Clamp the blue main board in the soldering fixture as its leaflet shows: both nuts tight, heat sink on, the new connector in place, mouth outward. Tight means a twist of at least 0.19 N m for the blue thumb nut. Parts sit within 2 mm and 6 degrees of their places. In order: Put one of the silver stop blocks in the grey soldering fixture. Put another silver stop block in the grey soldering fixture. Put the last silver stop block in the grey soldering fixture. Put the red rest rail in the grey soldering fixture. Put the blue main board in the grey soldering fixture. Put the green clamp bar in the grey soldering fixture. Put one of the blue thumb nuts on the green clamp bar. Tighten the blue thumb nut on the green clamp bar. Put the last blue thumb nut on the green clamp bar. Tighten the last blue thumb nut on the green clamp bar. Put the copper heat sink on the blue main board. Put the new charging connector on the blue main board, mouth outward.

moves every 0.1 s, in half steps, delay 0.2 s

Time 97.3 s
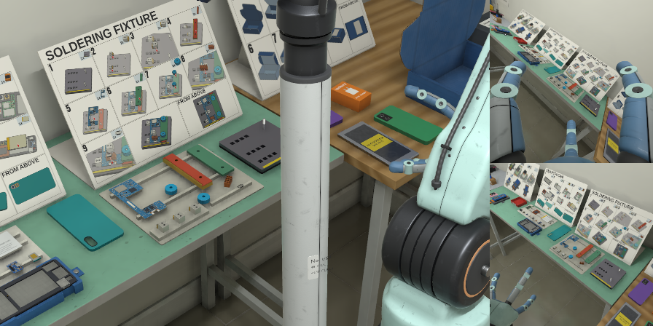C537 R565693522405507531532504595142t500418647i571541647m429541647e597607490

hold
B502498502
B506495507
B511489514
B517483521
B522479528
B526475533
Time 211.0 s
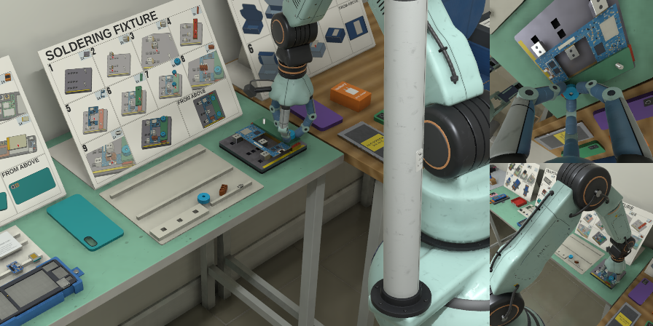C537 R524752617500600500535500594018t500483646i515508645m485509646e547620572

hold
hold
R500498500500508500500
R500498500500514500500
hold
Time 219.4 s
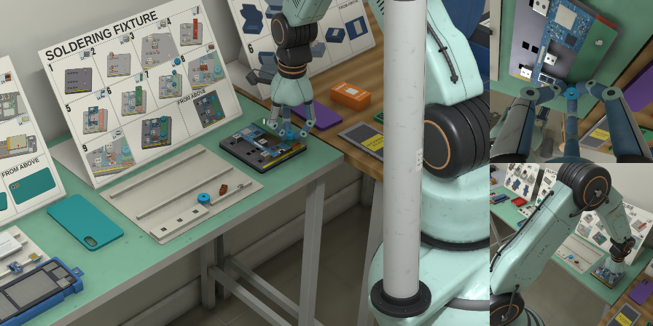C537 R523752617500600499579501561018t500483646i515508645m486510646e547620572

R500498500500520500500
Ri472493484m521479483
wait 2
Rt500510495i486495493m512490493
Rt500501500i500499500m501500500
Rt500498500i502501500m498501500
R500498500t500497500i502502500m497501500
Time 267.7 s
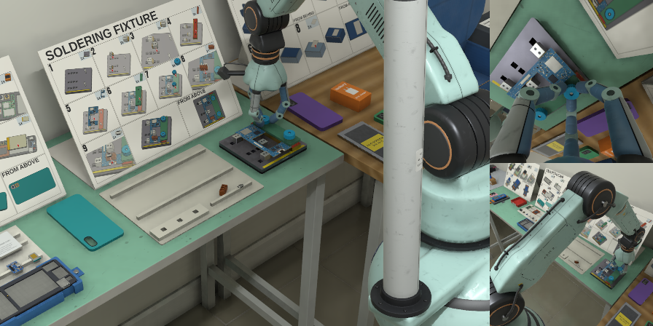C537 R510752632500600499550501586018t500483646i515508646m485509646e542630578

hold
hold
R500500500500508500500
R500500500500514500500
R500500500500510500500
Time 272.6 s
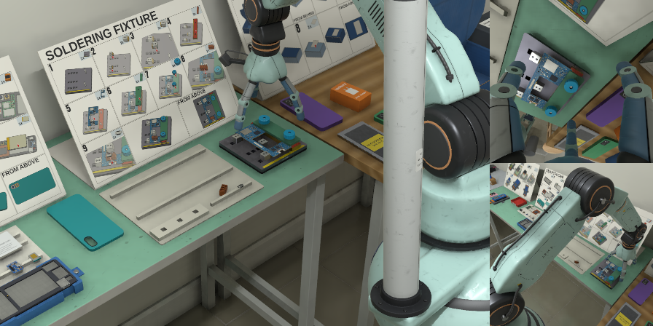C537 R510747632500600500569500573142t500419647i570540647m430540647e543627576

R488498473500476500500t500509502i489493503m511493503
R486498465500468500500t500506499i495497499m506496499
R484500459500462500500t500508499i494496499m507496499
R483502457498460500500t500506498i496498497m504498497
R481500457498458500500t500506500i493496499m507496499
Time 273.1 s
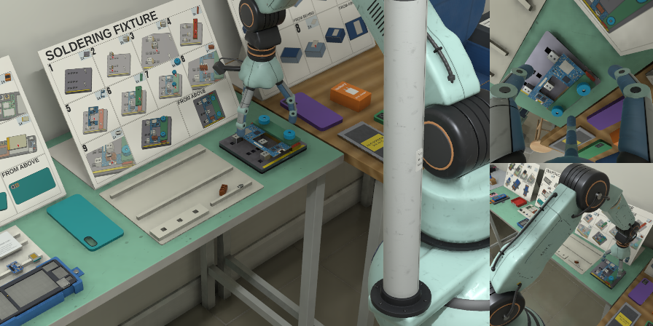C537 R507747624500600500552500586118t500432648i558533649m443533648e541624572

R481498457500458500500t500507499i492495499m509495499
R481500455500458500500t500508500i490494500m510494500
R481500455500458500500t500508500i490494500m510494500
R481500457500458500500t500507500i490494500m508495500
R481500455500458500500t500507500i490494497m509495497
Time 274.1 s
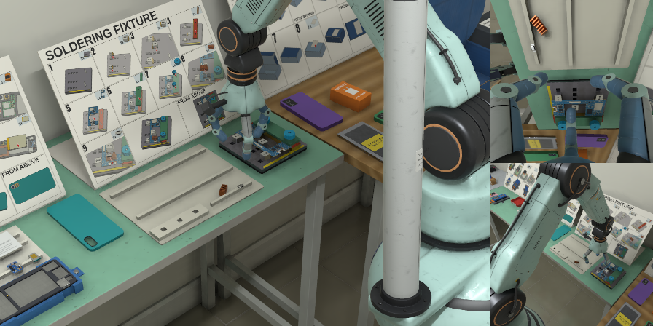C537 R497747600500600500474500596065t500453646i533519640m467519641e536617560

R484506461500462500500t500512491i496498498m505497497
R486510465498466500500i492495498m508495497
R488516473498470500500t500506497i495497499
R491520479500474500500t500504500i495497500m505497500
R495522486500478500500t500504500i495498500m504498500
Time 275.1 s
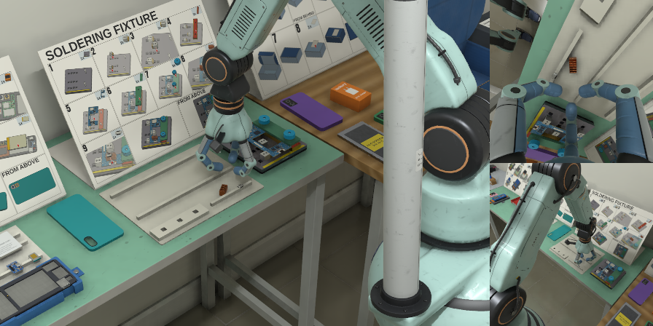C537 R491754586500600501430500571025t500478633i517510633m482510632e529620557

Rt500499501i500500501m499500501
Rt500500501i501501501
hold
Rm499501501
hold
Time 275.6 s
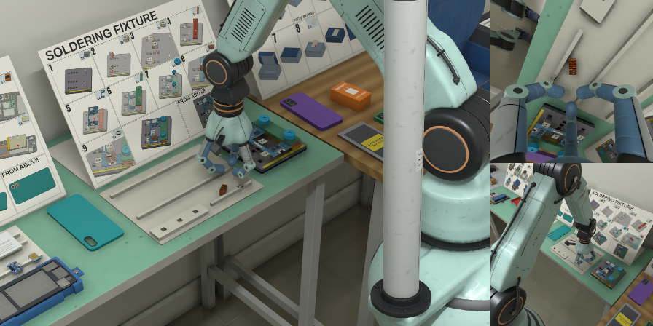C537 R491755586500600501430500571022t500480633i516509632m483509632e529620557

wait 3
R493490482500498500500
R488482467500496500500
R488496467
R490514473498498500500
R495516484498498500500
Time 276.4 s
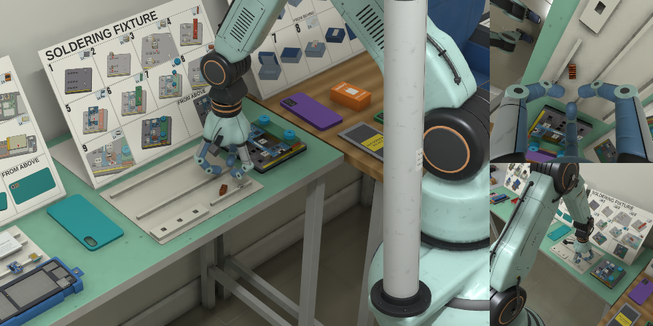C537 R489753581500600501429500570023t500480633i517510633m483510633e529618554

hold
hold
hold
R500512500
R500524500
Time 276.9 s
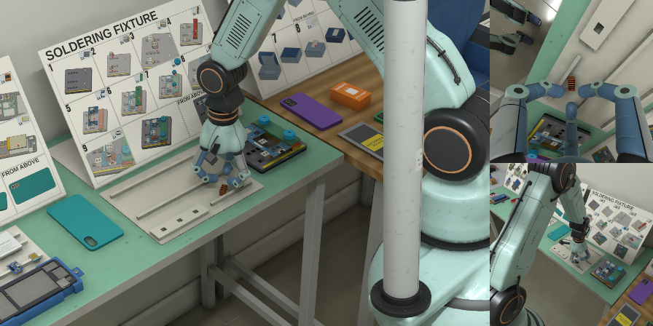C537 R488755578500600500428500569023t500480633i517510633m483510633e528620554

R500526500
R500520500
R500510500
R500504500
hold
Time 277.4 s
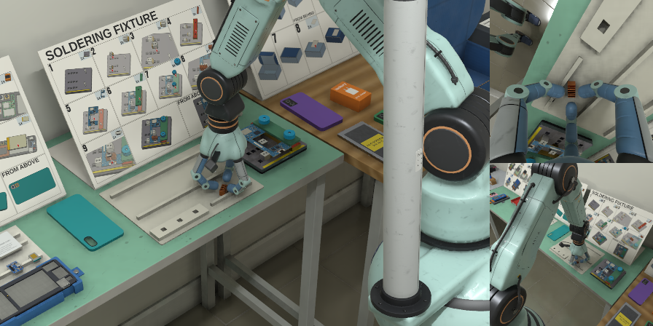C537 R488761578500600500428500569023t500480633i517510633m483510633e525623555

Rt500505500i496497500m504497500
hold
Rt500505500i496497500m504497500
Rt500504500i495498500m505498500
Rt500500499i498499499m502499499
Rt500502498i496497497m504498498
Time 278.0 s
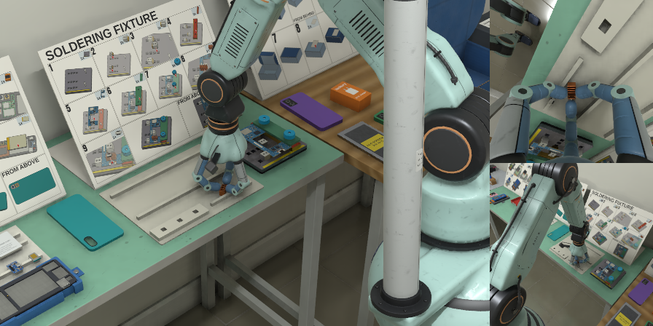C537 R488761578500600500428500569014t500485633i513507633m487507633e525623555

Rt500504496i493495494m505497495
Rm505497496
Ri495496496m503498498
Rt500503498i496496497m501499500
hold
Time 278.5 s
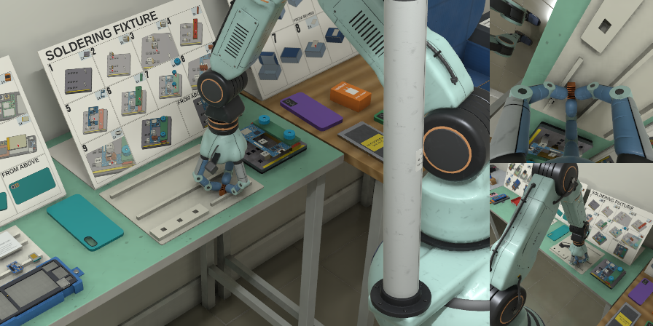C537 R488761578500600500428500569011t500485632i512508632m490506631e525623555

hold
R500486500
R500472502500492500500
R509460510500460500500
R519458521498426500500i497495497
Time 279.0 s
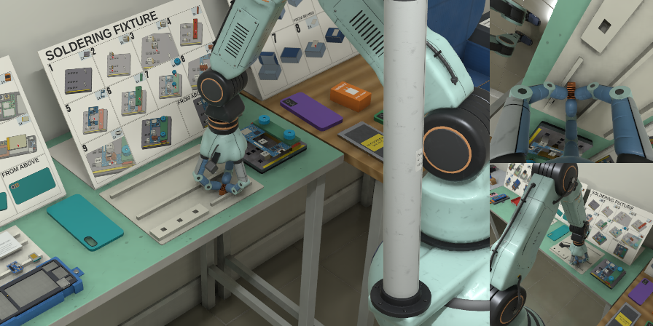C537 R488759578500600500427500569011t500485632i512508632m490506631e526621554

R528468532498406500500
R534482540498398500500t500504497i496494495m502499498
R539494544498394500500t500505497i495494495m503498498
R539498544500392500500i495493495
R539500544500392500500
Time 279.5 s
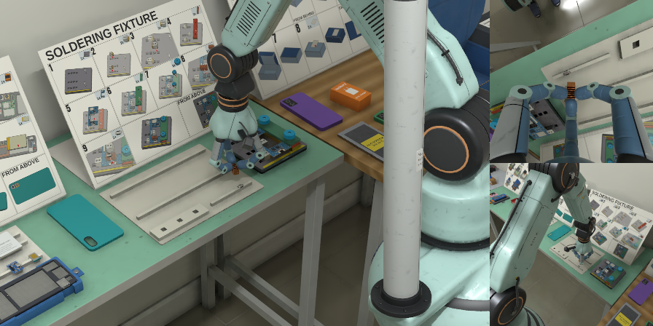C537 R495751586500600499400500499011t500485632i512507632m490506631e534617557

R539500544500394498500t500506496
R539500544500394498500
R539500544500394498500
R539502542500396498500
R537504542500398498500
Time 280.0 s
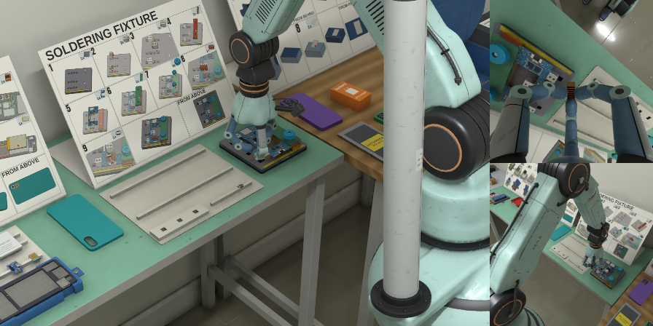C537 R506751598502600499449500414011t500485633i512507632m490505631e539617563

R532512536500418500500
R526520529502440500500i495493495m502499499
R515514517502466500500
hold
Rt500505496i496493496m500499500
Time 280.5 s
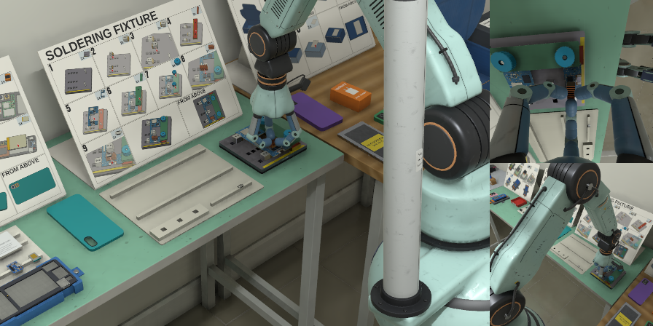C537 R515754608503600501522500402011t500485633i512507632m490505631e541620568

R500500498
hold
R500500498498498502500t500506496
R502500496496496504500
R502502498496496502500
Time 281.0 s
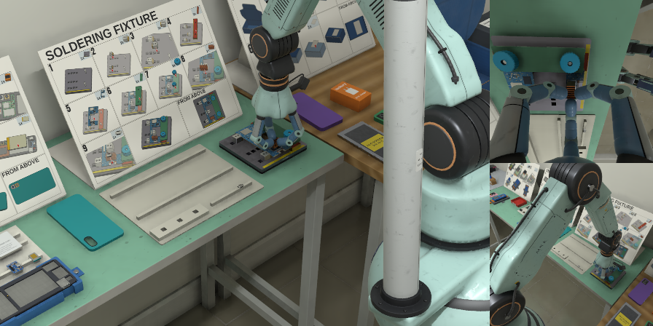C537 R515754608502600501524501403011t500485632i512507632m490505631e542619568

R500504500
R500504500
R500504500i495492495m501500500
R500504500
R500504500
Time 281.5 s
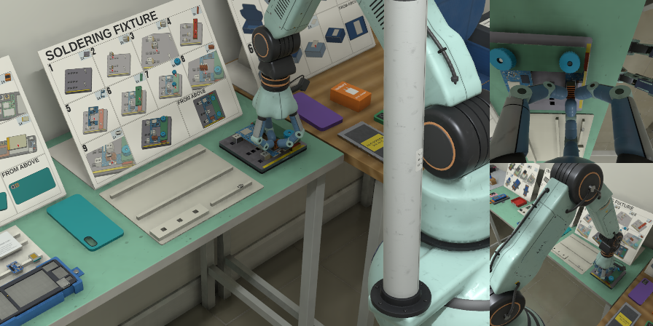C537 R515754608501600499526499404011t500485632i512507632m490505631e542620569

R500504500
hold
R500500500
hold
hold
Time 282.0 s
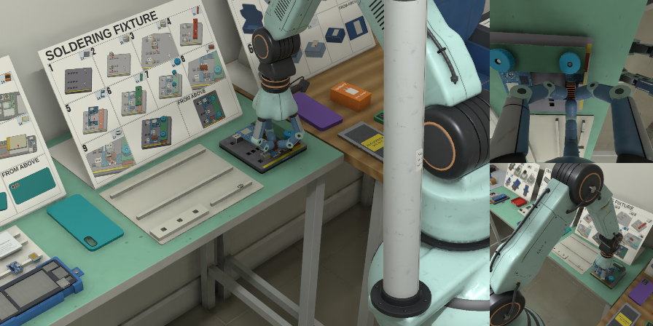C537 R515755608501600499526499404011t500485632i512507632m490505631e542620569

hold
hold
hold
R500500498
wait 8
R500502500
hold
R500500500
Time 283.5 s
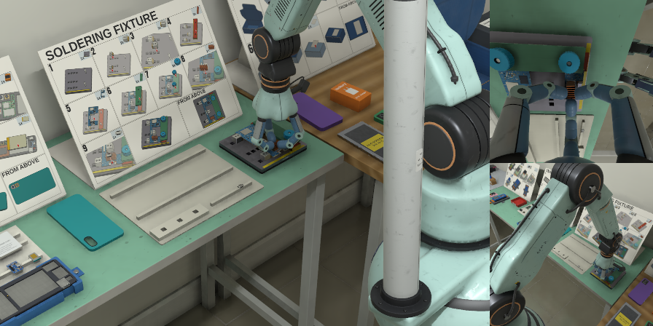C537 R515755608501600499526499404011t500485632i512507632m490505631e542620569

hold
hold
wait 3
Rm500500501
hold
R500502502
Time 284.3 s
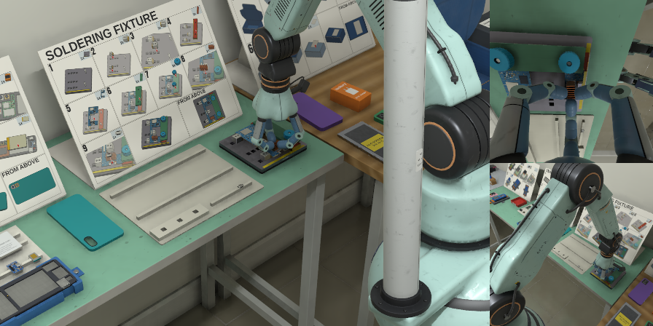C537 R515755608501600499526499404011t500485632i512507632m490505631e542620569

hold
R502500502
hold
hold
R500502500
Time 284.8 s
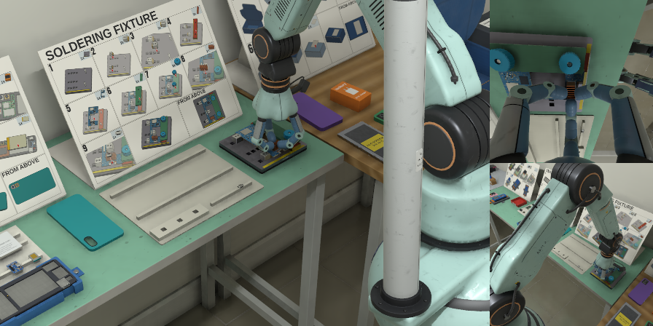C537 R515755608501600499526499403011t500485632i512507632m490505632e542620569

hold
R500500500
hold
Rm500499499
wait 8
Rt500505497i496495496
Rt500502499i499498499
Rt500499500i501500500m499501500
Rt500496500i503502500m497502500
Rt500495500i504502500m496502500
Rt500497500m495503500
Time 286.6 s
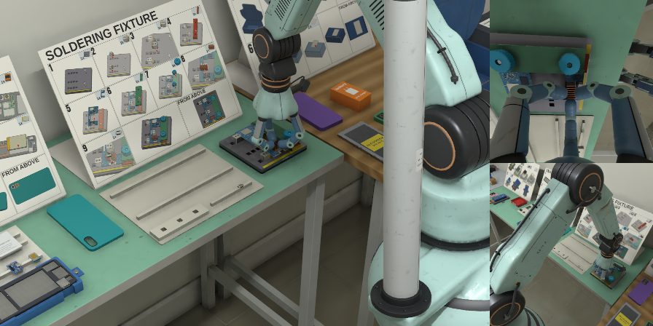C537 R515755608501600499526499404013t500484632i513507632m489505631e542620569

Rm496503501
hold
hold
hold
R500498500
R500490500
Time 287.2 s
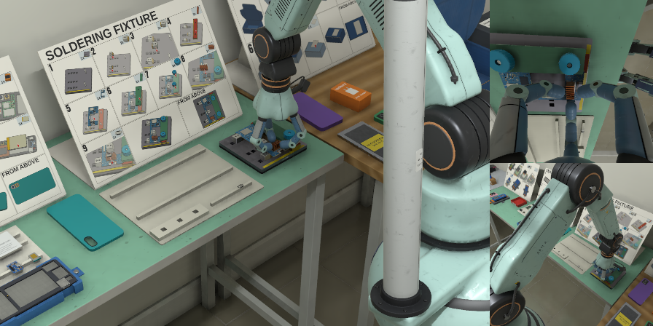C537 R515755608501600499526499404021t500481632i516509633m484509632e542620569

R500482500
R500480500
R500480500
R500486500
hold
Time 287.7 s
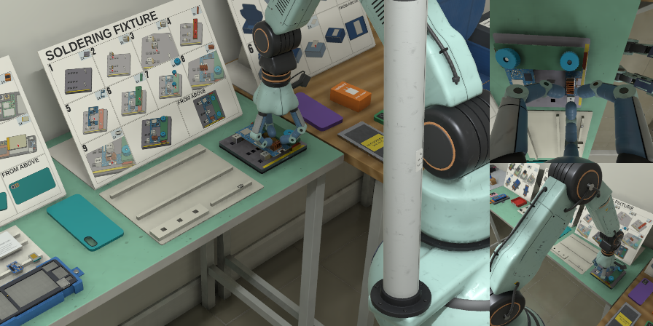C537 R515751608501600499526499403022t500481632i516509633m484509632e543618567

hold
hold
R494506496500502500500t500499500i501501500m499501500
R488512495502504500500t500498500i502501500m498502500
R488518495502504502500
R492520496500504502500i501501500
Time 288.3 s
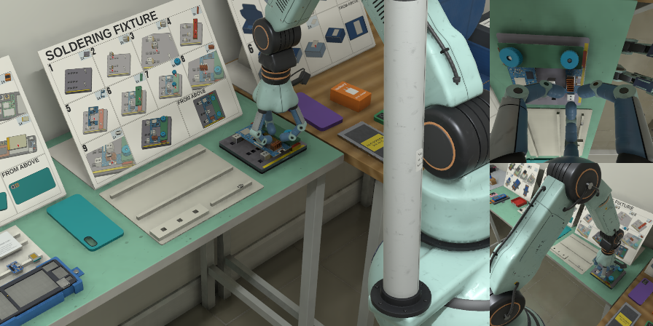C537 R514751608501600499525499403022t500480632i517509633m483509632e542618567

R496518498500504500500
R498514500500504500500
R500510500
hold
hold
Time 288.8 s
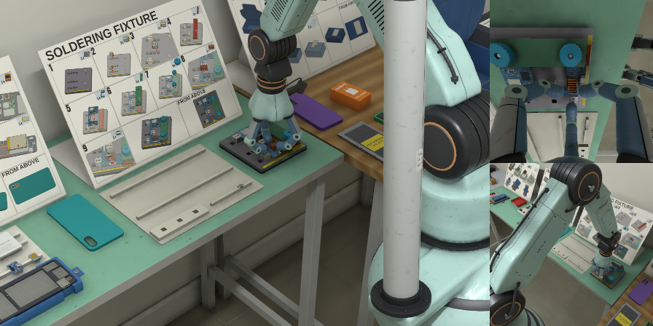C537 R513755607500600500522499402026t500479632i518510633m482511632e540621568

hold
hold
R498500502
hold
R498500502
hold
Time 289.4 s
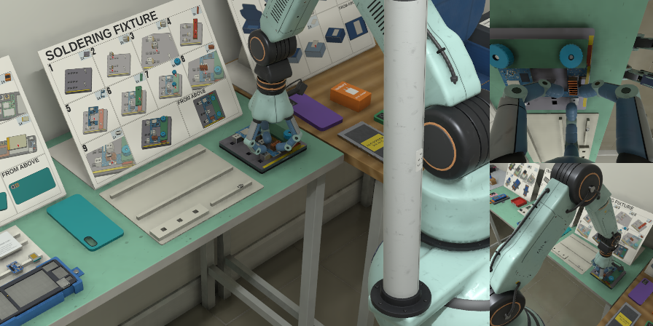C537 R513756607500600500522500402026t500479632i518510633m482511632e540621568

R498500502
hold
R498500502
hold
hold
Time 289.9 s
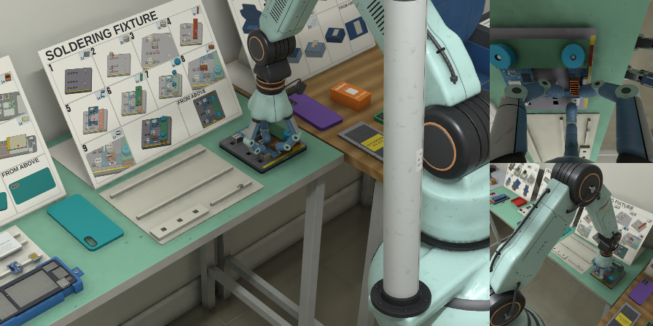C537 R512756608500600500522500402026t500479632i518511633m482511632e540621569

hold
hold
R502500498
R504500496
hold
hold
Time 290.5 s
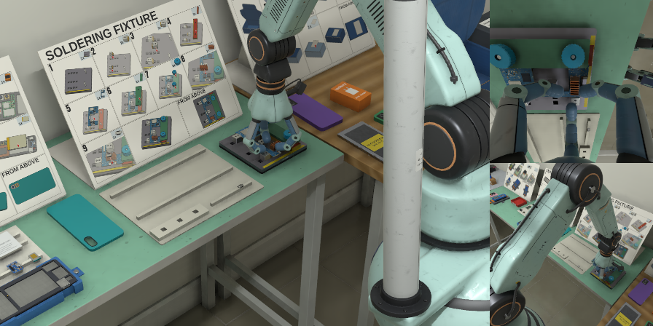C537 R512756607500600500522500402026t500479632i518511633m482511632e540621569

hold
R500486500
R500470500
R500460500
R500460498
R500476498
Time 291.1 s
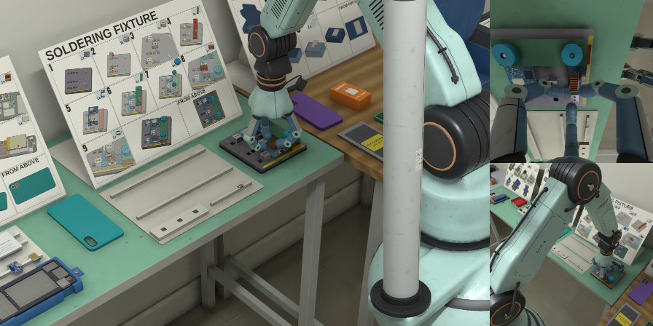C537 R513751607500600500521500402026t500479632i518511633m482511632e542617566

R500492500500500500500
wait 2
Rt500500501m500500501
Rt500493506i506504506m494503506
Rt500478514i523513515m478513515
Rt500456515i538522515m462522515
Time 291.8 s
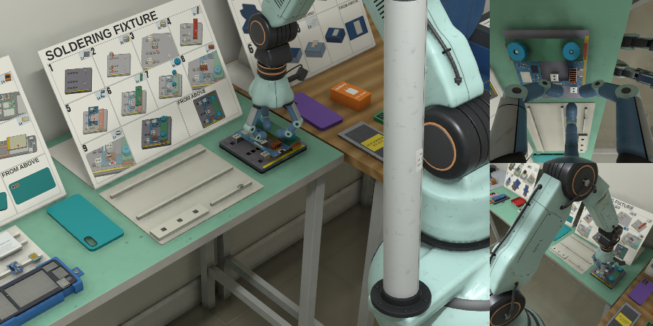C537 R513747607500600500521500402028t500477634i519511634m481511634e543616564

Rt500453509i544525508m456525508
Rt500466501i530517501m470517501
Rt500479497i518510497m482510497
hold
hold
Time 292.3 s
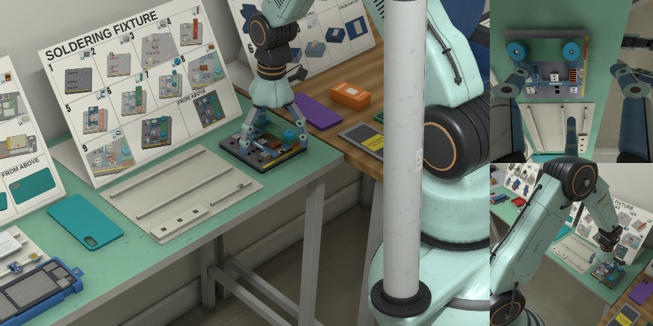C537 R513747607500600500521500402138t500423648i567539648m433539648e543616564

hold
Ri501501500
R498500496500508500500t500505501i498499501m502499501
R493500488500522500500t500509502i493496503m507496503
R489500481500534500500t500511500i491495500m509495500
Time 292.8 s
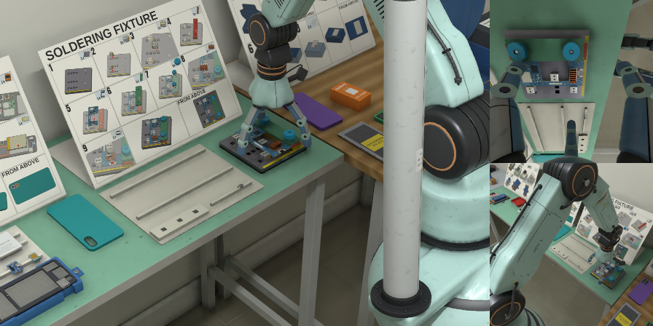C537 R512747607500600500519500402142t500419647i571541647m430540647e543616564

R489500481500544500500t500501500i498499501m502499501
R489498481500552500500t500502501i495497501m505497501
R489498481500554500500t500505499i496498498m504498498
R489500481500554500500t500509499i494496498
R489500481500554500500t500508498i495497498m505497498
